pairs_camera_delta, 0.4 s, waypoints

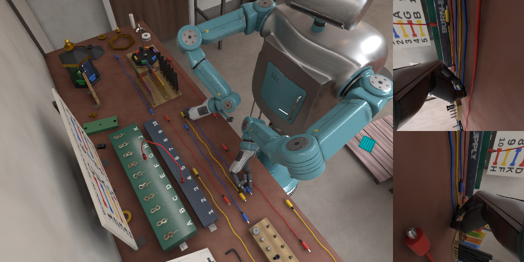R -30 -89 1118, -41 -17 90, -85 43 -30, 2, tips 14 34 125, 16 59 126, 6 43 74. L 184 205 917, 38 91 16, 86 -41 30, 2, tips 14 -35 125, 15 -60 127, 6 -43 74. Base. Camera 890, -2 -56 -83

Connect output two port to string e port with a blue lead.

R: position x=-2 y=-3 z=-8 rotation rx=-0.8 ry=+0.5 rz=-0.3 grip=-2 thumb thumb_x=+1 thumb_y=+5 thumb_z=-2 index index_x=+1 index_y=-5 index_z=-2 middle middle_x=+0 middle_y=+0 middle_z=-4 | L: position x=-2 y=-3 z=-6 rotation rx=+0.8 ry=-0.5 rz=+0.3 grip=-2 thumb thumb_x=+2 thumb_y=-11 thumb_z=-4 index index_x=+2 index_y=+14 index_z=-5 middle middle_x=+0 middle_y=+0 middle_z=-2 | base forward=+0 left=+0 turn_left=+0.0
